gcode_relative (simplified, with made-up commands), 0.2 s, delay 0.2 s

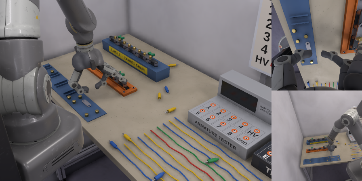R 452 189 854, 4 -1 -100, 91 -41 4, 25, tips 0 -26 158, 30 124 157, 0 23 160, -30 124 157. Camera -289 -621 1557, 65 52 -55, 61 -79 -3

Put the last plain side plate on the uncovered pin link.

G91 G1 X-4.6 Y0.8 Z-9.5 A0.2 B-0.1 C1.1 S25.4
